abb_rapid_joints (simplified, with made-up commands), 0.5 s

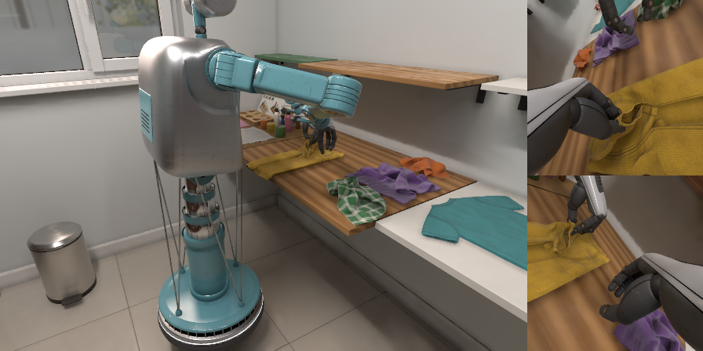R joints 82 54 -103 121 27 -52 72, 474 -168 883, 9 3 -100, 94 34 9, 26, tips 15 26 124, 21 67 125, 4 68 125. L joints 90 18 -112 76 89 -30 0, 540 16 845, -2 4 -100, -50 87 5, 0, tips 13 -41 124, 22 -50 125, 3 -50 126. Torso joints 314. Base. Camera -339 -1116 1328, 45 79 -41, 87 -50 -2
T_ROB_R: MoveAbsJ [82.4,53.5,-103.5,121.1,27.0,-52.4,71.9], v10, fine, tool0;
T_ROB_R: g_MoveTo 26.2;
T_ROB_R: Set_thumb [15.1,26.2,124.4];
T_ROB_R: Set_index [20.9,67.4,125.0];
T_ROB_R: Set_middle [3.9,67.6,125.3];
T_ROB_L: MoveAbsJ [89.5,17.9,-112.2,76.2,88.7,-30.5,-0.1], v10, fine, tool0;
T_ROB_L: g_MoveTo 0.0;
T_ROB_L: Set_thumb [13.2,-41.0,124.1];
T_ROB_L: Set_index [21.7,-49.6,125.4];
T_ROB_L: Set_middle [3.1,-49.9,125.5];
Set_torso [314.4];
Set_base [0.0,0.0,0.0];

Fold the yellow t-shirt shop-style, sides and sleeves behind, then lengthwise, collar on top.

T_ROB_R: g_MoveTo 26.0;
T_ROB_R: Set_thumb [15.2,26.0,124.5];
T_ROB_R: Set_index [20.9,67.2,125.0];
T_ROB_R: Set_middle [3.9,68.1,125.1];
T_ROB_L: MoveAbsJ [88.2,11.0,-110.8,67.4,90.6,-34.1,0.2], v80, fine, tool0;
T_ROB_L: g_MoveTo 0.1;
T_ROB_L: Set_thumb [20.2,-78.3,102.5];
T_ROB_L: Set_index [17.8,-23.6,110.8];
T_ROB_L: Set_middle [5.4,-35.8,117.4];
Set_base [0.2,0.0,0.0];
